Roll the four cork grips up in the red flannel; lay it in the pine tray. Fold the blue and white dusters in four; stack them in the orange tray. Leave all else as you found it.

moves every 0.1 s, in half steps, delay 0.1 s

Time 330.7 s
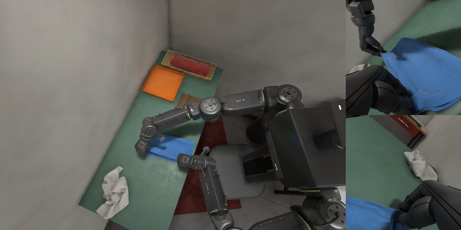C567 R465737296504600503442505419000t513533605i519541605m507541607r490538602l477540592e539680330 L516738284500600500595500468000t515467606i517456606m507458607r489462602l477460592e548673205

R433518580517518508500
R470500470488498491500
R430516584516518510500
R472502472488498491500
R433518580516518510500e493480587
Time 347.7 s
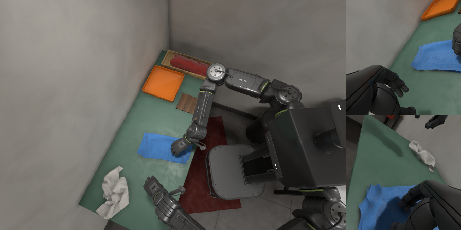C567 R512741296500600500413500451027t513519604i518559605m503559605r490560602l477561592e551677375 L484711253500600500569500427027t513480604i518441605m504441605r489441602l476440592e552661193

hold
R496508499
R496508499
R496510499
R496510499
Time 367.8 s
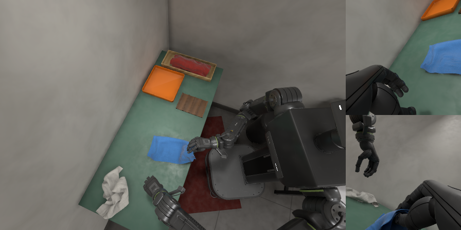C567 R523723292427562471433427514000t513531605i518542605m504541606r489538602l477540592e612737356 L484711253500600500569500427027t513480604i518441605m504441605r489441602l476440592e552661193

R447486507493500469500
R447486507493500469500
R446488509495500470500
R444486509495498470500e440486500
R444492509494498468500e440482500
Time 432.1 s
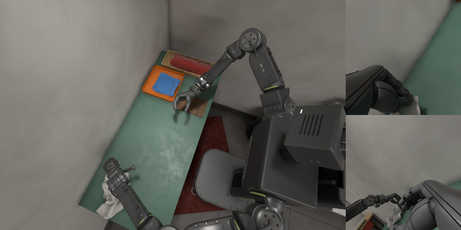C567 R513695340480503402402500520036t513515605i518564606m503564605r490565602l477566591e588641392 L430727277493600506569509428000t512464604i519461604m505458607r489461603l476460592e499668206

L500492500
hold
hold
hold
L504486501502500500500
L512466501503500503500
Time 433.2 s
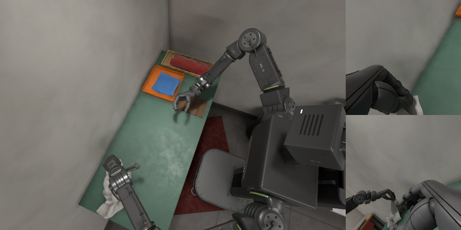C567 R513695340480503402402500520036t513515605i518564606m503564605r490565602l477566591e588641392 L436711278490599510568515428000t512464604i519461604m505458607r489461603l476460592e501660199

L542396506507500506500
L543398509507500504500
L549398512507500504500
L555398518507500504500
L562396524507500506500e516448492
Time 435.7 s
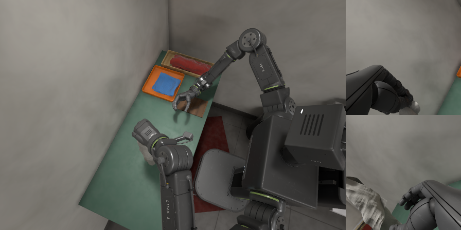C567 R512695340480504402402500520036t513515605i518564606m503564605r490565602l477566591e588641392 L480640294477594525565534432000t512464604i519462604m505458606r489461603l476460592e513627193

hold
hold
hold
hold
hold
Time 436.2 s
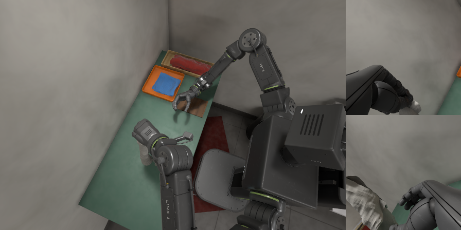C567 R512695340480503402402500520036t513515605i518564606m503564605r490565602l477566591e588641392 L480640294477594525565534432000t512464604i519462604m505458606r489461603l476460592e513627193

hold
hold
hold
hold
hold
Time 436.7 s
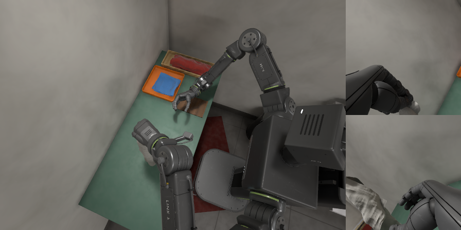C567 R512695340480503402402500520036t513515605i518564606m503564605r490565602l477566591e588641392 L480640294477594525565534432000t512464604i519462604m505458606r489461603l476460592e513627193

hold
hold
hold
hold
hold
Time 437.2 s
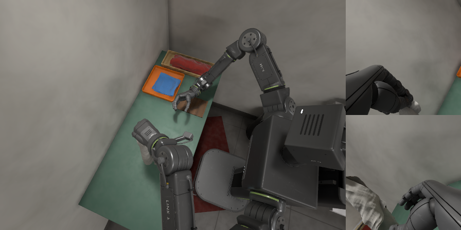C567 R513695340480503402402500520036t513515605i518564606m503564605r490565602l477566591e588641392 L480640294477594525565534432000t512464604i519462604m505458606r489461603l476460592e513627193

hold
hold
hold
hold
hold
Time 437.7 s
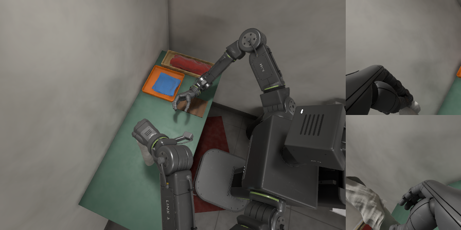C567 R513695340480503402402500520036t513515605i518564606m503564605r490565602l477566591e588641392 L480640294477594525565534432000t512464604i519462604m505458606r489461603l476460592e513627193

hold
hold
hold
hold
hold
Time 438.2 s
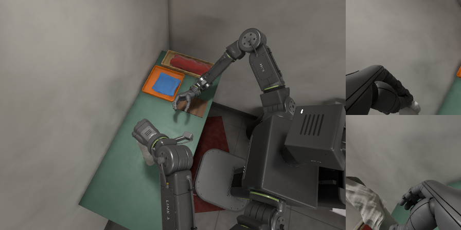C567 R513695340480503402402500520036t513515605i518564606m503564605r490565602l477566591e588641392 L480640294477594525565534432000t512464604i519462604m505458606r489461603l476460592e513627193

hold
hold
hold
hold
hold
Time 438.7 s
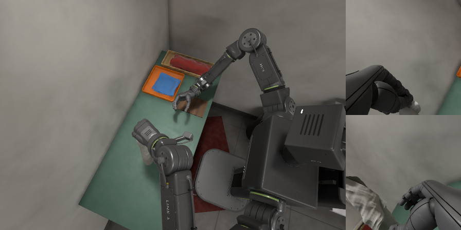C567 R513695340480503402402500520036t513515605i518564606m503564605r490565602l477566591e588641392 L480640294477594525565534432000t512464604i519462604m505458606r489461603l476460592e513627193

hold
hold
hold
hold
hold
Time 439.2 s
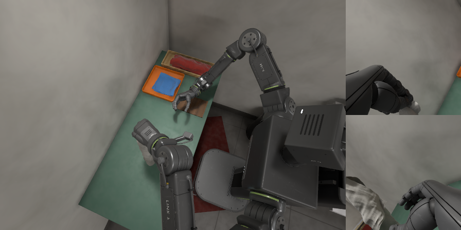C567 R513695340480503402402500520036t513515605i518564606m503564605r490565602l477566591e588641392 L480640294477594525565534432000t512464604i519462604m505458606r489461603l476460592e513627193

hold
R499504498e526512511
Re548534522
Re561550527
Re562556526 L498502500
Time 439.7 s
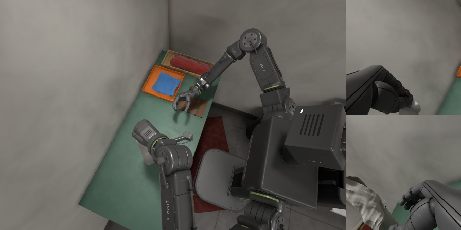C567 R513695339480503402402500520036t513515605i518564606m503564605r490565602l477566591e590643393 L480640294477594525565534432000t512464604i519462604m505458606r489461603l476460592e513627193

Re553550519
hold
hold
hold
hold
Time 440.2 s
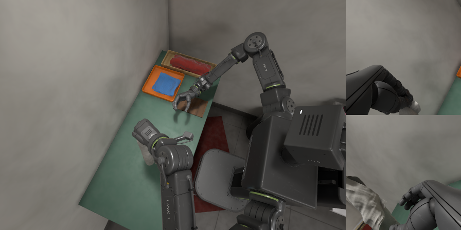C567 R513695340480503402402500520036t513515605i518564606m503564605r490565602l477566591e598652397 L480640294477594525565534432000t512464604i519462604m505458606r489461603l476460592e513628193

R496502499
hold
hold
R495504503502502500500
R492502515504506499500
R486500534511514499500
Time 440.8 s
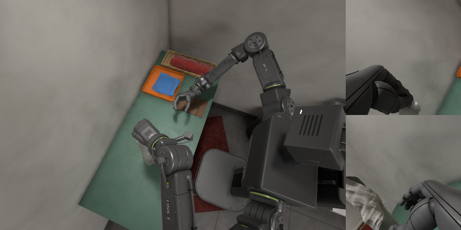C567 R513695340479504402402500521036t513515605i518564606m503564605r490565602l477566591e598652397 L480640294477594525565534432000t512464604i519462604m505458606r489461603l476460592e513628194

R482498555517524498500
R479496577521534497500e554490505
R480494598526542496500e565486504
R484492616529546493500e572486501
R493494628530550489500e581496499
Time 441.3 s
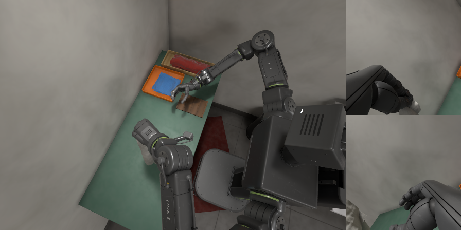C567 R509694355461517410408497540036t513515605i518564606m503564605r490565602l477566591e605651397 L480640294477594525565534432000t512464604i519462604m505458606r489461603l476460592e513627193

R504498633527552484500e591506498
R517502632522550479500e592522496
R529510618517544473500e590536493
R534518597513534470500e584552492 Le502490509
R535528566512520470500e572572491
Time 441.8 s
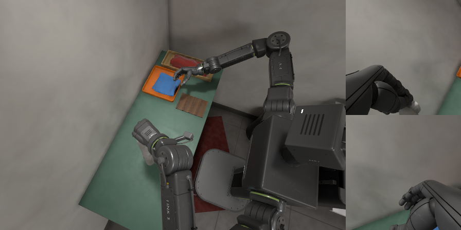C567 R511694382437537432426499567036t513515605i518564606m503564605r490565602l477566591e622653397 L480640294477594525565534432000t512464604i519462604m505458606r489461603l476460592e513627193

R531534532511502472500e554584491
R520536501516482477500e533602490 Le501492511
R508534477520464484500e511616490
R487528453524448494500e480628491
R464520427526434504500e444622492
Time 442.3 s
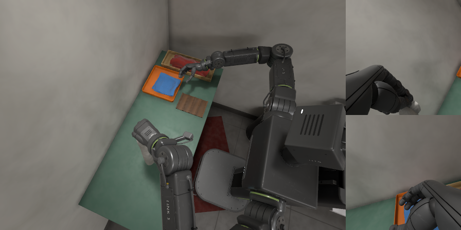C567 R518701388447554435424504565036t513515605i518564606m503564605r490565602l477566591e632668396 L480640294477594525565534432000t512464604i519462604m505458606r489461603l476460592e513627193

R448508411524426512500e418600492
R433500395516422518500e393584490
R419494385503424519500e369568486
R405492376488432514500e351552480
R392492370476442504500e338534472
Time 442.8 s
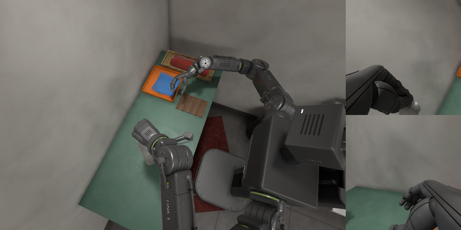C567 R508703368480559422402491518036t513515605i518564606m503564605r490565602l477566591e615691393 L480640294477594525565534432000t512464604i519462604m505458606r489461603l476460592e513627193

R385492365469452492500e330514462
R386492363469458482500e332492454
R393490365475464475500e342472449
R405486374482470473500e359458447
R419484387490476473500e381448448
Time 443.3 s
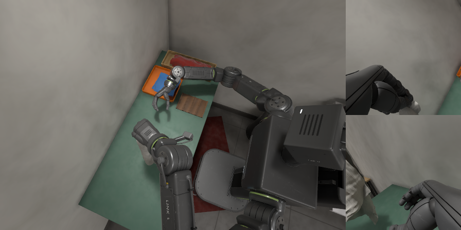C567 R487700340513542410401499485036t513515605i518564606m503564605r490565602l477566591e580695384 L480640294477594525565534432000t512464604i519462604m505458606r489461603l476460592e513627193

R435482404497482477500e402446453
R449484422502486482500e426450459
R463486441503492486500e448458471
R475490461504494493500
R484496480
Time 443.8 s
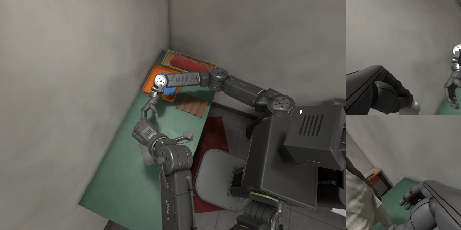C567 R476696322530537412405513472036t513515605i518564606m503564605r490565602l477566591e559686374 L480640294477594525565534432000t512464604i519462604m505458606r489461603l476460592e513627193

hold
hold
hold
R494506490499500496500t500504500i500496500m500497500r500496500l500496500
R490508481498500493500t500506499i500497499m500499500
R483510469496500491500t501513498i500494499m500497500r500496500
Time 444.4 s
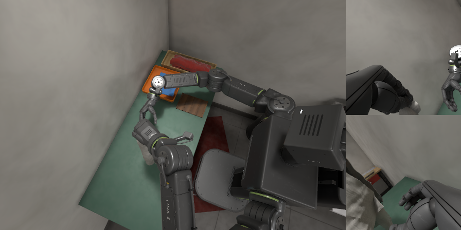C567 R475695320532537413405514472033t513517605i518562606m503563605r490563602l477564591e557684372 L480640294477594525565534432000t512464604i519462604m505458606r489461603l476460592e513627193

R477512459497498489500t500501500i500499500m500499500
R475514453497498487500t500505499i500497500m500498500
R475516451497498487500t499495500i500501500m500498500
R481514452497500487500t500496500
R486510455497500489500
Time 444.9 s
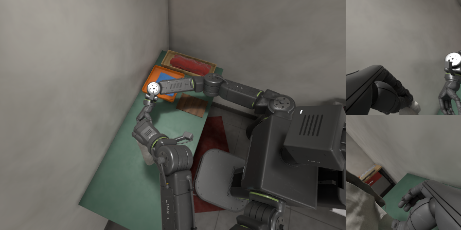C567 R472697312536532412407521470025t513522604i518558605m503560605r490560602l477562591e552684365 L480640294477594525565534432000t512464604i519462604m505458606r489461603l476460592e513627193

R493506461
R499502463
R504500466
R506500467e504496509
R506500468e504494509
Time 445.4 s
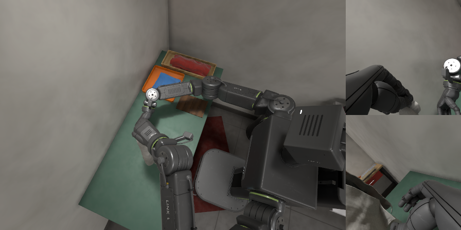C567 R471697304537529412408525470028t513519604i518559605m503560605r490560602l477562591e549685362 L480640294477594525565534432000t512464604i519462604m505458606r489461603l476460592e513627194

R506500468e502492509
R503500472
R503500478
R499502487
hold
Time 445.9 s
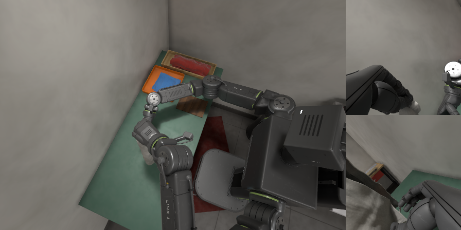C567 R473697298537529412408524470028t513519604i518559605m503560605r490560602l477562591e550684363 L480640294477594525565534432000t512464604i519462604m505458606r489461603l476460592e513627194

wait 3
Rr500499500l500499500
R499502498t500504500i500496500m500495500r500495500l500494500
Rr500495500
R500502498i500496500m500495500r500495500l500495500
R500504498t500503500i500496500m500495500r500495500l500495500
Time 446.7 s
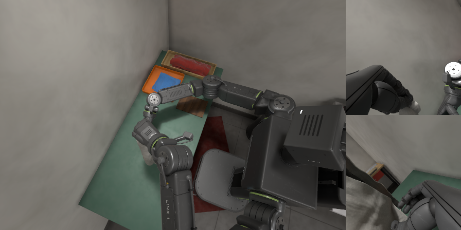C567 R473697298537529412408524470021t513522604i518556605m503555605r490555602l477557591e550685363 L480640294477594525565534432000t512464604i519462604m505458606r489461603l476460592e513627194

R500504498502498500500t500503500i500496500m500495500r500495500l500495500
R500504498i500496500m500495500r500495500l500496500
Rt500503500i500496500m500495500r500494500l500496500
R500504498t499503500i500496500m500495500r500494500l500496500
R500502498t499503500i500496500m500495500r500494500l500496500
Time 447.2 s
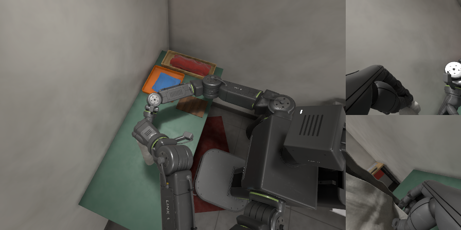C567 R474697298537530412408524469010t513526604i518550605m503548605r490547603l477550591e550684363 L480640294477594525565534432000t512464604i519462604m505458606r489461603l476460592e513627194

Rt500504500i500495500m500495500l500496500
Rt500504500i500495500l500496500
R499504498t500504500i500495500m500497499r500498500l500496500
Rt500504500i500495499m500495499r500496500l500495500
Rt500504500i500495499m500496500l500495500
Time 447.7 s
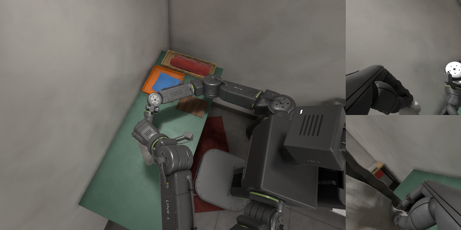C567 R474697297537530412408524469000t513531604i518544606m503542605r490542603l477544592e550684363 L480640294477594525565534432000t512464604i519462604m505458606r489461603l476460592e513627194

Rt500505500i500495499
Rt500507500
Rt501506498i499497499m501497499
Rt502515495i498492497m501494497
Rt503523490i498487494m501492495
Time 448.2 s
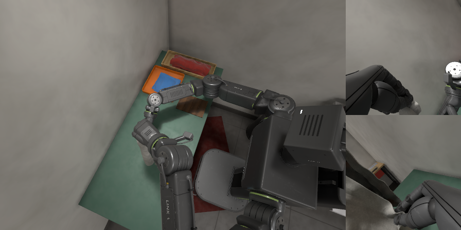C567 R474697297537530412408524469000t512531606i519542606m503540607r490539603l477540592e550685364 L480640294477594525565534432000t512464604i519462604m505458606r489461603l476460592e513627194

Rt503526489i498486494m501492495
hold
hold
hold
hold
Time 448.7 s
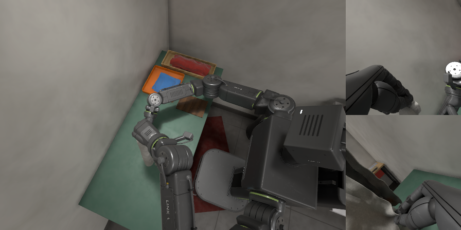C567 R474697297537530412408524469000t512532605i517541605m504541606r490539603l477540592e550685364 L480640294477594525565534432000t512464604i519462604m505458606r489461603l476460592e513627194

R500500510503500503500 L497506497500498500500
R501498521506502508500 L497506495500496500500
R505492536511504513500 L496510491500492500500
R509490548514506518500 L499510489500488500500
R513488555518506521500 L497512489500486500500
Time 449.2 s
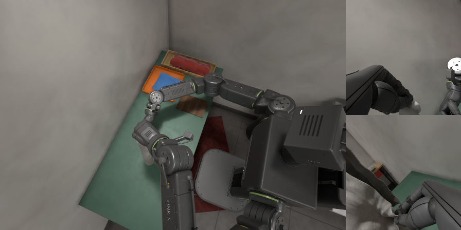C567 R475696301535535413407521471000t512532605i517541605m504541606r490539603l477540592e552684366 L480640293476594524567534434000t512464604i519462604m505458606r489461603l476460592e513627193

R515486557519506521500 L497512487500486502500
R515482555519506521500 L495514486500486502500
R516474551521508522500 L498512485500486500500
R520466546525512523500e546454555 L496512484500486500500
R523458541530514522500 L496512484500484500500
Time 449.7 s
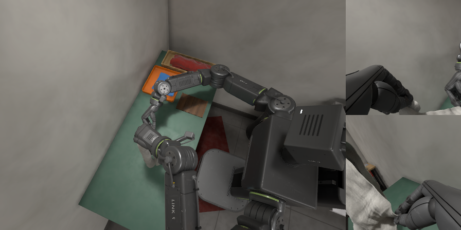C567 R478692313523552418403510478000t512532605i517541605m504541606r490539603l477540592e559681376 L480642291473594521573534441000t512463604i519462604m505458606r489461603l476460592e513627193

R525454539530516522500 L496512483500484500500
R526452537530516522500 L498512483500484500500
R526452537530516522500 L496510483500484500500
R524452535532516520500 L496510483500486500500
R525448531532516520500 L496510483500486500500
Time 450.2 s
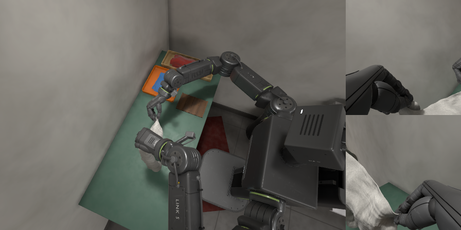C567 R483683322504570429400497491000t512532605i517541605m504540606r490539603l477540592e569670385 L480644288471594519579535449000t512463604i519462604m505458606r489461603l476460592e514626192

R524444527533518518500 L498510483500486500500
R524438520533518516500 L498510485500488500500e512482503
R523432516531520516500e532436512 L499510485501490502500e514478501
R522428512532520514500 L498510485501490502500e516476502
R522428510532520514500 L498510485501490502500e516476502
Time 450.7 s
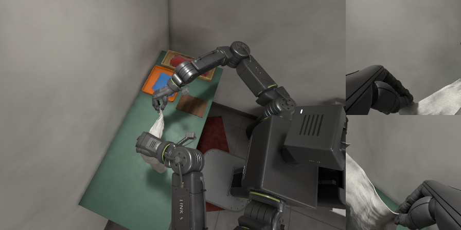C567 R488670327486584447401485502000t512532605i517541605m504540606r490539603l477540592e576659390 L480645285468593516583536456000t512463604i519462604m505458606r489461603l476460592e516625191

R520430509534522514500 L498510485500490502500e516476504
R520430509534522514500 L498510485500490502500e516476504
R520430509534522514500 L498510485500490502500e516476504
R520430509532520514500 L499510485502490500500e516476504
R517442508526518513500 L499508487502492500500e516476504
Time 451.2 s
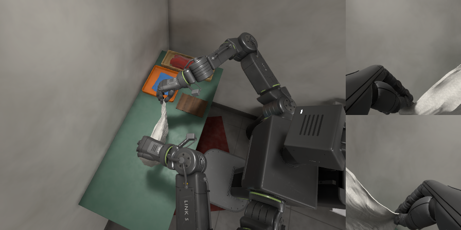C567 R493655331470591471405473512000t512532605i517541605m504540606r490539603l477540592e579647390 L480647282466593514585537462000t512463604i519462604m505458606r489461603l476460592e518622190

R513456505520514509500 L499508489502494500500e513478505
R505474503513508505500 Le511482507
L497506497500498500500
hold
hold
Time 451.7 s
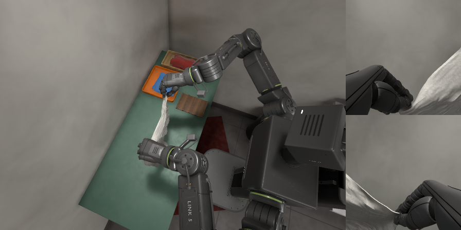C567 R495647332463592484407466515000t512532605i517541605m504540606r490539603l477540592e580641388 L480647281465593514586538465000t512463604i519462604m505458606r489461603l476460592e520619189

hold
hold
hold
hold
R498504500500502500500
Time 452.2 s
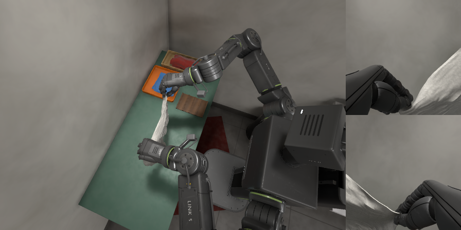C567 R495647332463592485407466515000t512532605i517541605m504540606r490539603l477540592e580641388 L480647281465593514586538466000t512463604i519462604m505458606r489461603l476460592e521619189

hold
hold
R497502497 Li497511495
R495500495 Lt502486494i498506497m498504497r500496500l499496501
R496496493 Lt501503499i499492501m498491499r499485502l498486502
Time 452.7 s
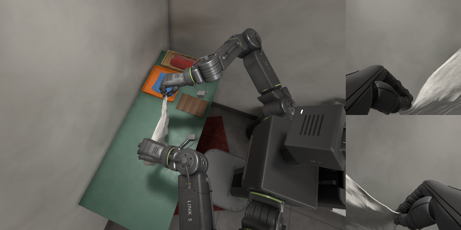C567 R495647332463592485407466516000t512532605i517541605m504540606r490539603l477540592e580641388 L480647281465593514586538466000t512463604i519461604m505458606r489461602l476460592e521619189

R494494492 Lt501519500i500478502m499484499r500481501l500478500
R494494490 Lt501522501i499479501m500482500r500483500l501482499
R494494490 L495504497t501518501i499484500m500486500r501491498l501491499
R495492488502502499500 L494504492503500497500t500508500m500493500r501493499l501494499
R495492486e499476489 L494504484505502495500t500502500
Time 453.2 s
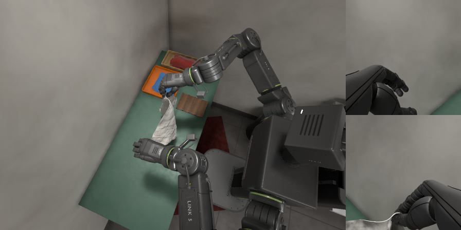C567 R494646331463592485407466516000t512532605i517541605m504540606r490539603l477540592e578640387 L480647280465593514586538466033t513484605i518438606m503438606r489440602l476438592e521619189

R494490482502504499500e501468488 L493506471510504492500
R493488480502504499500e501464486 L491508463513506491500
R491488477504506499500e500464484 L490508456515506489500
R491488477504506499500e498464481 L488510456517506490500
R492490482e502466484 L490518458520508486500
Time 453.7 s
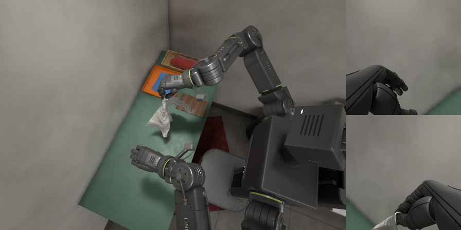C567 R494643327464592488408466518000t512532605i517541605m504540606r490539603l477540592e577634384 L479648275471593522587535466035t513485605i517437606m503437606r490436602l477435592e522624182

R494492484502504500500e505468487 L489528460525510483500
R495496488e509472490 L490544465530512477500
R494500490e510476492 L489556469533514473500
R496500491e512480495 L489562470538516470500
R496502493e510482494 L489566470538516470500
